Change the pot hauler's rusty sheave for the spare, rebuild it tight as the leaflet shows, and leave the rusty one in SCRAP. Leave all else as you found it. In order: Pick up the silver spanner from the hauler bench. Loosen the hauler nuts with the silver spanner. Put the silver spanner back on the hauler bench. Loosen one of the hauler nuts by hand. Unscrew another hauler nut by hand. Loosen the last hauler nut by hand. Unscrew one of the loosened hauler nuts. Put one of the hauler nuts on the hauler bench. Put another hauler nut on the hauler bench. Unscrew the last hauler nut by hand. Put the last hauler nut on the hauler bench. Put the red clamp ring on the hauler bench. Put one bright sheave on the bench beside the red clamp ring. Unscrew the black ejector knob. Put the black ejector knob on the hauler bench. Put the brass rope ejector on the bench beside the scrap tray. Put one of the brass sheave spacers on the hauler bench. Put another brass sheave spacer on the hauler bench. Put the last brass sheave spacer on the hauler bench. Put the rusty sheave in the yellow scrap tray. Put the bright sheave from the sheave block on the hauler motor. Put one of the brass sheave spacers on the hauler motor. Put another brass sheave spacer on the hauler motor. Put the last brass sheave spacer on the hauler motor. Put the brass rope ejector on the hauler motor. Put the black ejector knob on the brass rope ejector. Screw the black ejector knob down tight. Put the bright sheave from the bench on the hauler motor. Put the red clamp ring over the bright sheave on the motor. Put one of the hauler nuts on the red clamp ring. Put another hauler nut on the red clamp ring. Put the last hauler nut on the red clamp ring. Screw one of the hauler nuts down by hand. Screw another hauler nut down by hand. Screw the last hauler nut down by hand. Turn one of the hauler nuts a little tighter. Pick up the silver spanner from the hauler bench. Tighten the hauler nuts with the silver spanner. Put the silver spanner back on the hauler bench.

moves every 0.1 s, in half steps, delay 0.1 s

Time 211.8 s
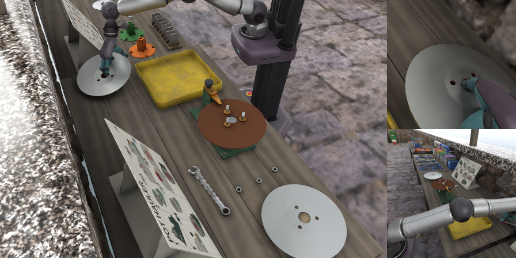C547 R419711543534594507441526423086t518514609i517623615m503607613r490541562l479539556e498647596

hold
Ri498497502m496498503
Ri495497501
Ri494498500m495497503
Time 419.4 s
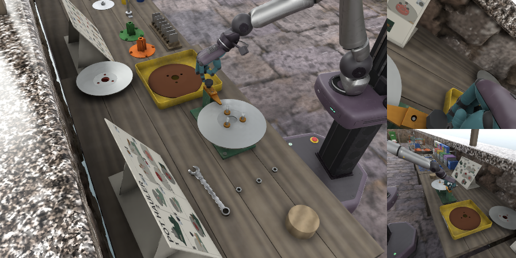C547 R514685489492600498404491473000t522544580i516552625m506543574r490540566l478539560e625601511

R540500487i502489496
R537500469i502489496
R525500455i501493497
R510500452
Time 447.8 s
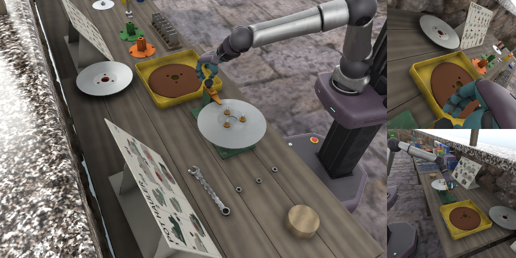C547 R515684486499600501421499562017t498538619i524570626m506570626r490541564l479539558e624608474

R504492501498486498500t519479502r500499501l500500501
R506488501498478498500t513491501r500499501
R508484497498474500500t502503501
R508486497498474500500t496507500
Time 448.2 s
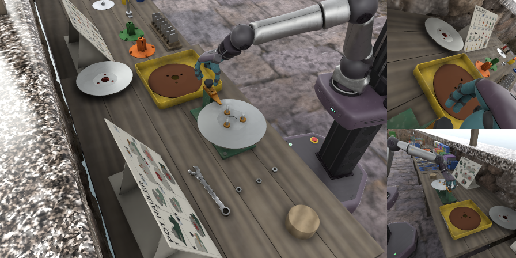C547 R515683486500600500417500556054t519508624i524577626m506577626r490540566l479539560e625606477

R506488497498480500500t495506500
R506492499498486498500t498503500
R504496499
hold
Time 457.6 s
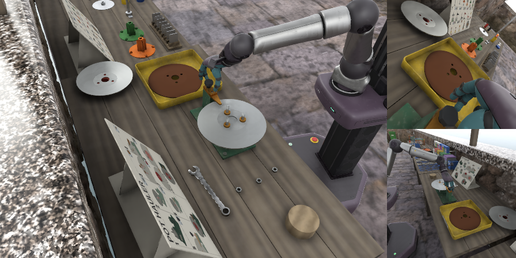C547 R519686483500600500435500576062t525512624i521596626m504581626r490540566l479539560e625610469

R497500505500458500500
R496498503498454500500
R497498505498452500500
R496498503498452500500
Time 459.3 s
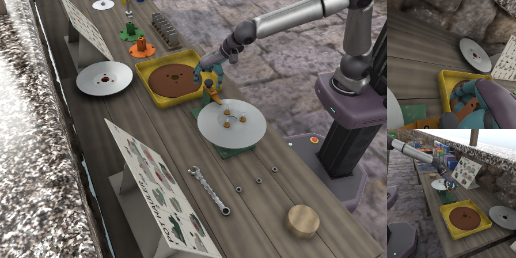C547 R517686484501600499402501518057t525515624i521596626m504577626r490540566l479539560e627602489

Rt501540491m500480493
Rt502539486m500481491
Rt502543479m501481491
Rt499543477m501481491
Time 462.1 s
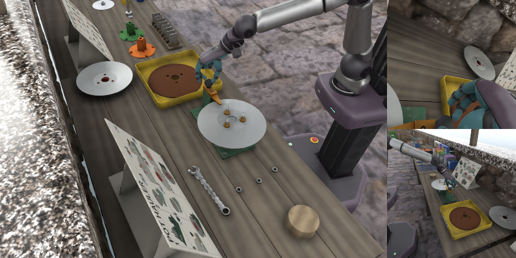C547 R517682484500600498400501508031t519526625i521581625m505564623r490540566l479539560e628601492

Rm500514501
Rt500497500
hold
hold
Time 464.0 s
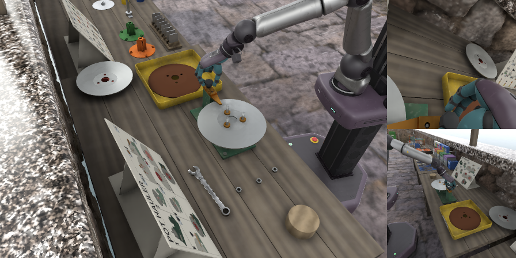C547 R517686484501600500400501508024t519529626i523567624m503569624r490540566l479539560e627601491

Rt502544480i498480493m501481491
hold
Ri497482493m502481491
Rt502544479
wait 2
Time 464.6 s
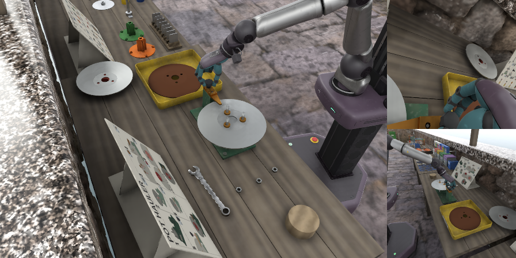C547 R517686484501600500400501508022t518530626i524565624m503568624r490540566l479539560e627601491

R497500507500506502500
R497498509500512502500
R497498509500518502500
R498498511500520502500
R498498513500520502500
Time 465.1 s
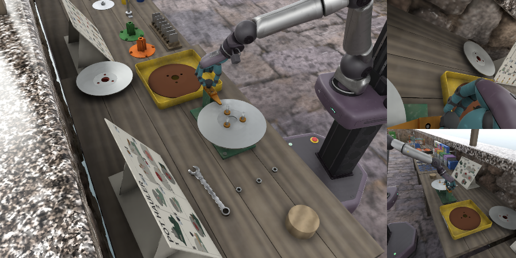C547 R517686484501600500401501513022t517529626i524565624m503568624r490540566l479539560e627602490

R498498514500520502500
R499498516500522502500
R499498518502522502500
hold
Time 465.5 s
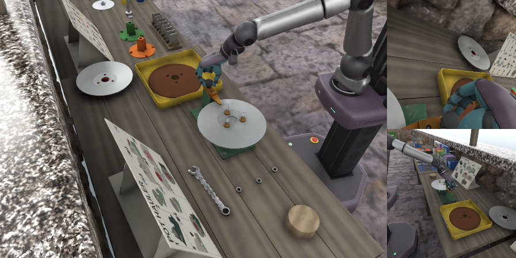C547 R517686484501600499403501523023t515529626i524565624m504569624r490540566l479539560e627602487

hold
hold
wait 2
R499500520502510502500
R500500522502516502500
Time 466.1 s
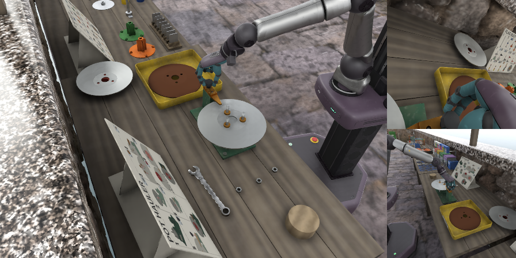C547 R517686484501600500404501527023t515530626i525565624m504570624r490540566l479539560e627603485

R500500522502520502500
R502500524502522502500t510543480
R502500526502522502500t512543480
R503500528502522500500t514543480
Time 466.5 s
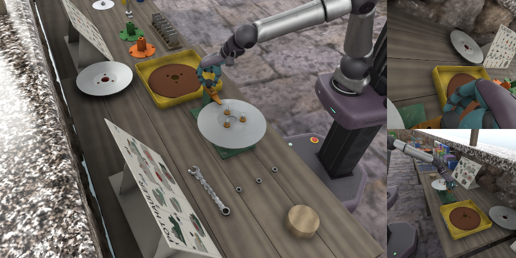C547 R517686484501600500406501533023t514530626i525565624m504570624r490540566l479539560e627603483

R505500528502522500500t515543480
R505500528502524500500t516542480
R505500528t517542479
hold
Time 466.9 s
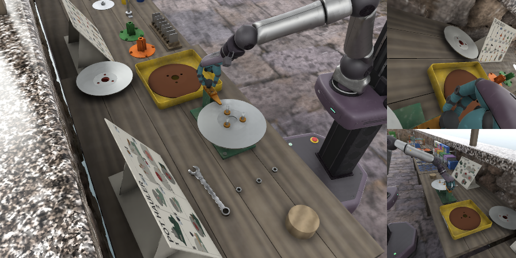C547 R517686485501600500409501541023t517529626i526567624m504567624r490540566l479539560e627604481

hold
hold
hold
Rt504533486i496485495m501487494
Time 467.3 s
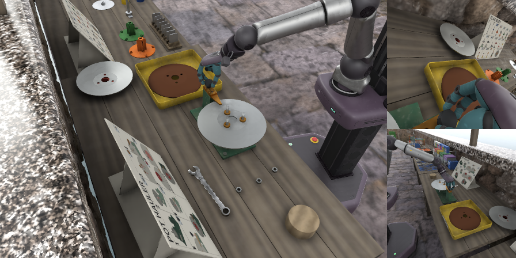C547 R518686485500600500410500544022t524530626i527567624m504566623r490540566l479539560e627604480

Rt501512497i498495499m500495498
Rt500499500i500501500m500501500
R503496518t500497500i500503500m500503500
R500478512t498497499i500504500m500508501
R501452506500500500500t492487498i500513500m501513502
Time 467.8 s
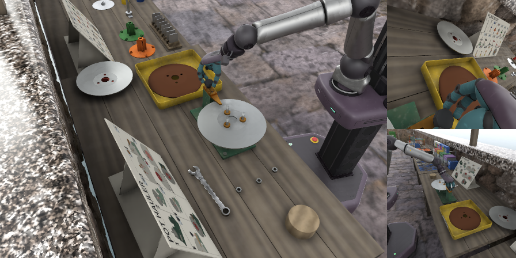C547 R518685487501600500411500546032t525523626i527571625m504569623r490540566l479539560e627604480

R508422490500492500500t489488498i498509501m501509502
R524408472500486500500t491492498i497503500m502504501
R547422441500480500500t496500499i497497500
R569448415500478500500t499503500
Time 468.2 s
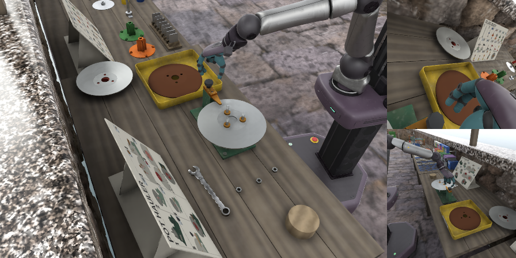C547 R520673484500600500409500541049t515513624i524578625m506577625r490540566l479539560e633601483

R583474394500478500500
R590488385500478500500
R593496382498480500500
R593498382498480500500
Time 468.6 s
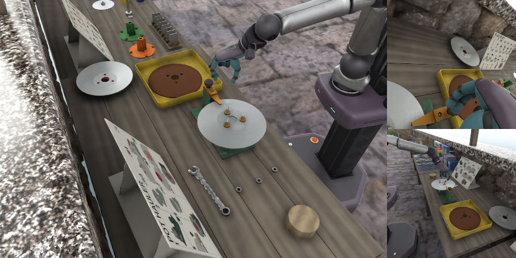C547 R531670469500600501405500531046t515516624i524577625m506577625r490540566l479539560e641598484

R593498382498480500500
R593498382500480500500
R593498382500480498500
R593500382500478498500
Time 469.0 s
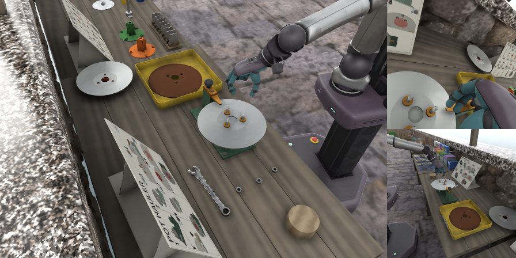C547 R545670450500600500402500521046t515516624i524577625m506577625r490540566l479539560e649596486

R593498382500478498500
R594498384500478500500
R593498382498480500500
R593498382498480500500
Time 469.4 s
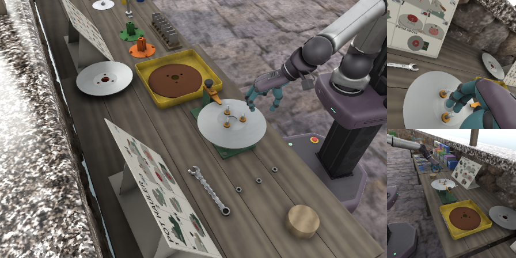C547 R559670431500600500400500510046t515516624i524577625m506577625r490540566l479539560e653595486

R593498382498480500500e518506473
R593498382500480500500
R593498382500480500500
R593498382500478498500
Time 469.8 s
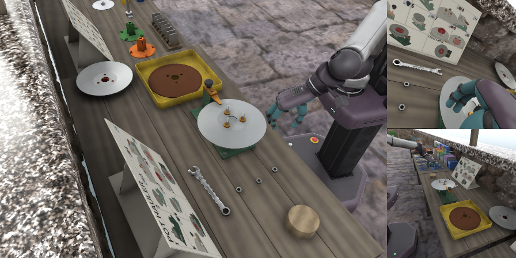C547 R573670412500600500400500499046t515516624i524577625m506577625r490540566l479539560e655596483

R593498382500478498500
R593498382498478498500
R593498382498480500500
R593498382498480500500
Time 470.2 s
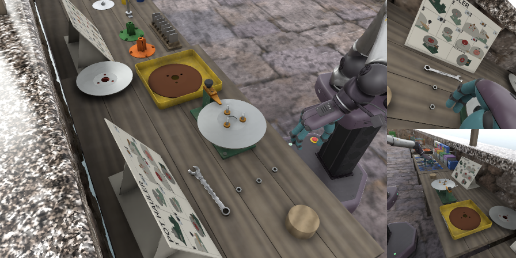C547 R589670391501600500401501486046t515516624i524577625m506577625r490540566l479539560e657599474

R593498382498480500500
R593498382500480500500
R593498382500480500500
R593498382500478500500
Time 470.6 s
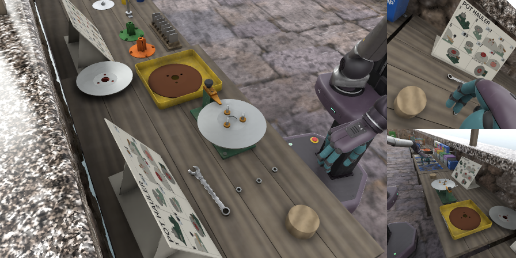C547 R601670375500600500403500477046t515516624i524577625m506577625r490540566l479539560e658602467

R593498382498478500500
R592498385498478498500
R589498389498480498500
R580500399498482498500
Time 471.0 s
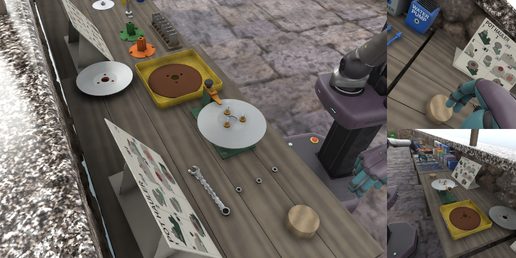C547 R616670354501600500406500465046t515516624i524577625m506577625r490540566l479539560e660611453

R564508422500486500500
R544516448500488500500
R524516474
hold
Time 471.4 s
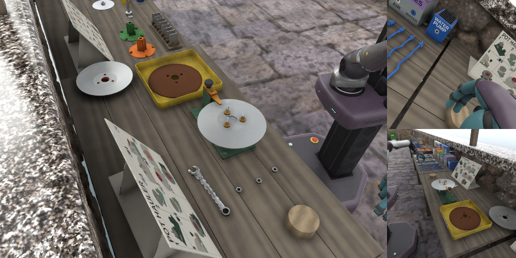C547 R624671343501600500409501459046t515516624i524577625m506577625r490540566l479539560e661617446

hold
hold
hold
B500498500
R500498502 B503494500
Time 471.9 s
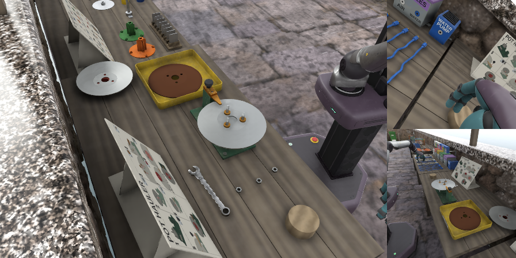C547 R625672342501600500409501458046t515516624i524577625m506577625r490540566l479539560e662618445

B507486500
B511478500
B514470500
B518464500
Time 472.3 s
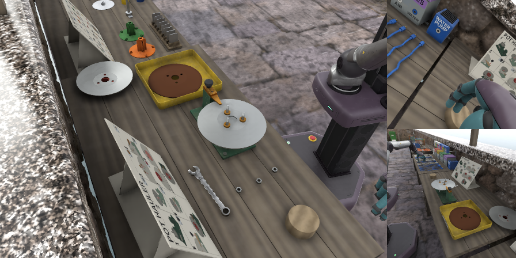C547 R621672348501600500409501458046t515516624i524577625m506577625r490540566l479539560e656617452

B521458499
B524452499
B526447499
B529442500
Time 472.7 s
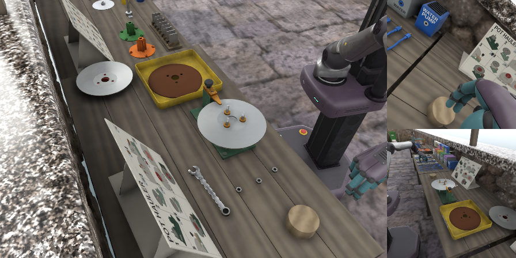C547 R608672363501600500409501458046t515516624i524577625m506577625r490540566l479539560e643617469

B530439500
B532436500
B532434500
B533432499
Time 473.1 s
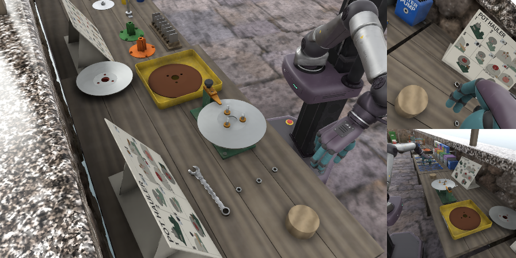C547 R593672382501600500409501458046t515516624i524577625m506577625r490540566l479539560e629617485

B533432499
B534432499
B533434500
B532436500
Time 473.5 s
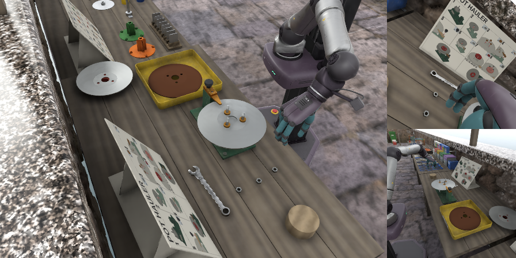C547 R573672406501600500409501458046t515516624i524577625m506577625r490540566l479539560e610618509

B529440500
B528444500
B525448500
B523453500
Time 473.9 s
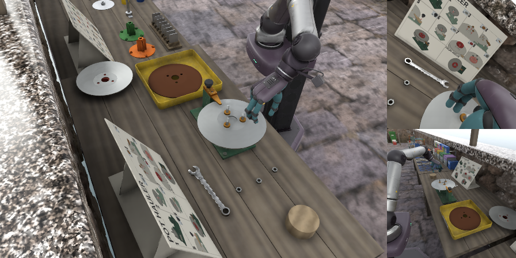C547 R553672431501600500409501458046t515516624i524577625m506577625r490540566l479539560e588618535

B520459499
B517466499
B513474500
B510481500
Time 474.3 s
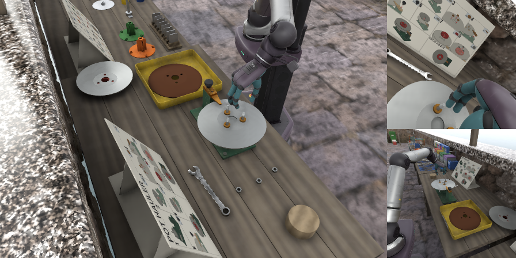C547 R543672443501600500409501458046t515516624i524577625m506577625r490540566l479539560e580618546

B506488500
hold
hold
hold
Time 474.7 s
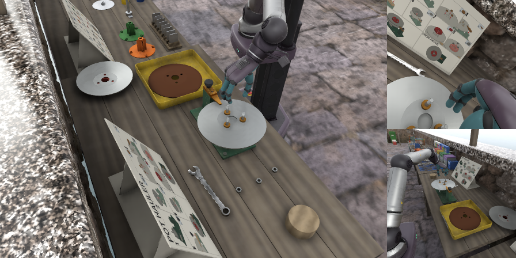C547 R539672448501600500409501458046t515516624i524577625m506577625r490540566l479539560e576618551

hold
hold
Ri500501500
Rt500497501i499506502m500495498
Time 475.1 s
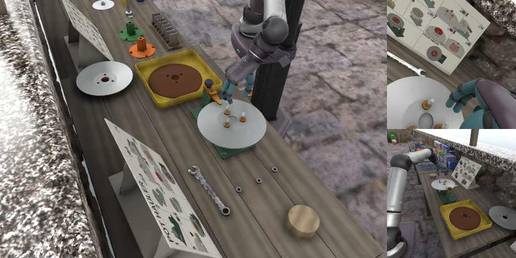C547 R539672448501600500409501458046t515516624i524577625m506577625r490540566l479539560e576618551

Rt500488502i497515502m499482487
Rt500479500i495522499m499471469
Rt500477498i494521497m501474457
Rt500484497i494513497m501486466
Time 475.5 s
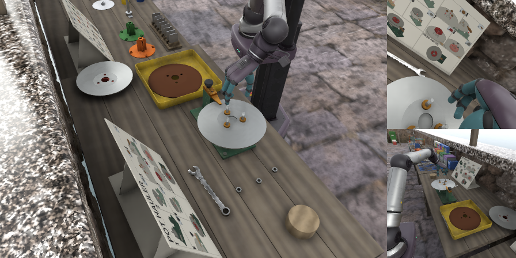C547 R539672448501600500409501458056t515504626i521592627m505557609r490540566l479539560e576618551

hold
hold
Ri500501500m500500498
hold
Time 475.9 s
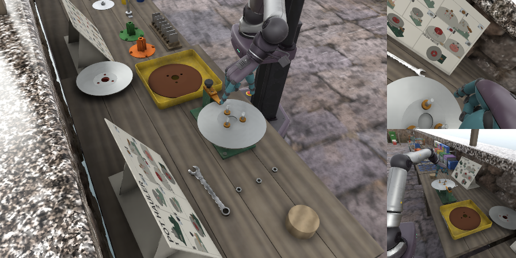C547 R539672448501600500409501458071t515488623i515606624m506543575r490540566l479539560e576618551

R500494502t500512502i500489502
R502474502t500516500i500488502
R495454507t500515497i500489500
R470450527498498502500t500511491
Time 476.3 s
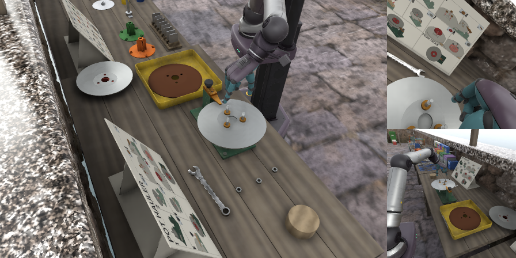C547 R539670448501600500409501458049t515503623i515591628m506543575r490540566l479539560e576618551

R442456553497494505500t501512484i500498497
R414474576497492505500t501508488i500493488
R398486589497492505500t500505492i501488483
R390494594497492505500t499504499i500491494l500500499
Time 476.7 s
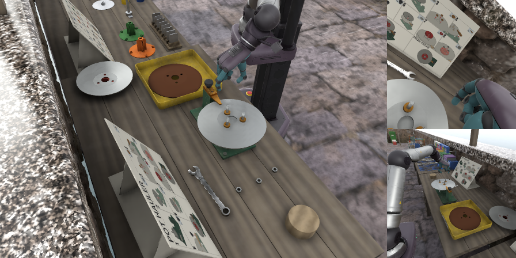C547 R530664455499600499410498456034t516514609i515583619m506543575r490540566l479539560e574612557

R387498597497492505500t501515496i501487502m500500497r500501498l500500498
R385498599495492507500t500501500i500499497m500501500r499500500l501500500
R385498599495492507500t501508498i502490492m500500499r500500499l500500499
R385498599495492507500t500492500i500507493m500500501r500500501l500500501
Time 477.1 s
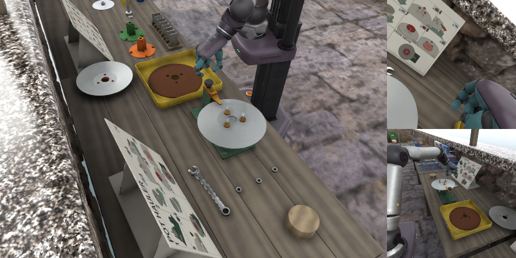C547 R513664470496600497412495452021t516522607i516573612m506544573r490540565l479539559e570604569

R387498599497492505500i500506497m500500501
R387498599497492505500i499507499
R387500599497492505500
R387500599495494507500
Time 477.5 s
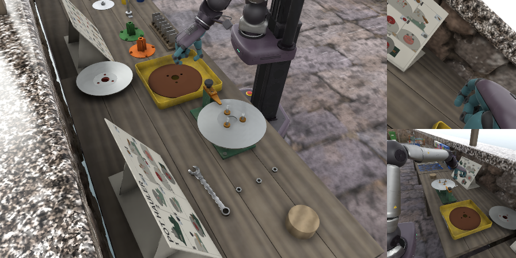C547 R493664487494600494415491448030t516516607i516578608m506544574r490540566l479539560e564599581

R387498597495494507500
R387498597495492507500
R385498597497492507500
R385498599497492507500
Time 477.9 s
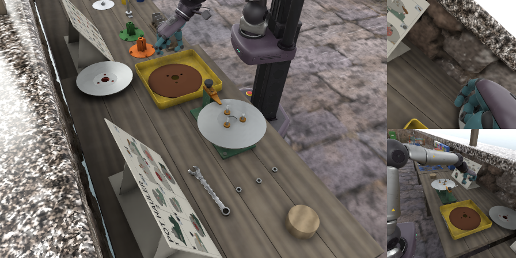C547 R475665502491599492418488445030t516516607i516578608m506544574r490540566l479539560e560598588

R385498599495492507500
R387498599495492505500
R385498599495492505500
R385498599495492505500
